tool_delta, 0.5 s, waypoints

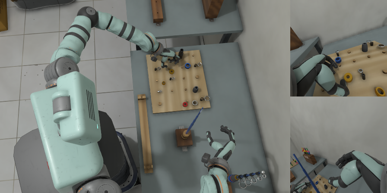R 233 894 202, -28 50 82, 95 1 32, 38, tips 13 14 104, 18 65 105, 3 65 106. L 127 1256 625, 16 89 -43, -94 0 -35, 24, tips 14 -14 91, 13 -65 91, 5 -37 62. Base. Camera 1305, 0 94 34, 100 0 0

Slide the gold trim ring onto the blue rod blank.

R500500500t500500500i500500500m500500500 L499501538500500499498t500499500i500502500m500500501 B500500500
